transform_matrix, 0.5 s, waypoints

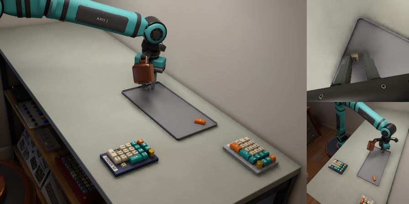R 744 -129 26, 0 0 -100, 69 -72 0, 26. Camera 138 -1164 658, 45 73 -51, 87 -48 8
matrix: 0.721 0.693 0.001 0.744 0.693 -0.721 -0.005 -0.129 -0.002 0.004 -1.000 0.026; gripper: 0.026

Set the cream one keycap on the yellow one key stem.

matrix: 0.721 0.693 0.002 0.745 0.693 -0.721 -0.005 -0.130 -0.002 0.005 -1.000 0.019
